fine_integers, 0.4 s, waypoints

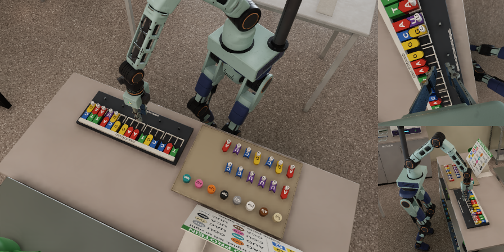R 514 -90 86, 0 0 -100, -94 -34 0, 28. Base. Camera 857 513 1188, -36 -33 -87, -71 71 2
51350,-8978,8593,25656,-18079,18,2758,0,0,0

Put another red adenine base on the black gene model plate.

44190,3598,8672,25350,-18567,13,2760,-9,-6,0
